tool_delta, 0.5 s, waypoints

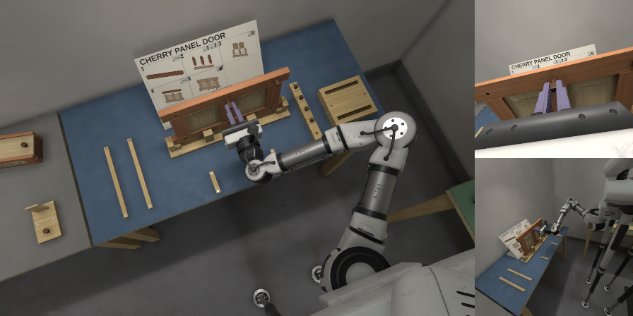R -22 960 437, -36 11 93, 93 1 36, 11. Base. Camera 1228, 0 96 28, 100 0 0

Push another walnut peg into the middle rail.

R501500512500500499489 B500500500
